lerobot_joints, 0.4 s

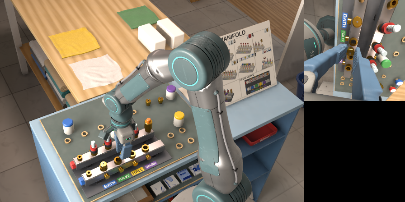R joints -17 15 130 -1 35 114, 402 114 107, -1 -1 -100, 99 -10 0, 20. Torso joints 214. Base. Camera -330 502 1172, 59 -40 -70, -52 -85 5
{"j1.pos": -17.4, "j2.pos": 14.9, "j3.pos": 130.4, "j4.pos": -0.9, "j5.pos": 35.1, "j6.pos": 113.9, "grip.pos": 23, "t1.pos": 213.5, "forward.pos": 0.0, "left.pos": 0.0, "turn_left.pos": 0.0}

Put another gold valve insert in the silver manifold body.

{"j1.pos": -19.7, "j2.pos": 16.2, "j3.pos": 128.9, "j4.pos": -0.1, "j5.pos": 35.1, "j6.pos": 115.7, "grip.pos": 16, "t1.pos": 213.6, "forward.pos": 0.2, "left.pos": 0.2, "turn_left.pos": 0.0}
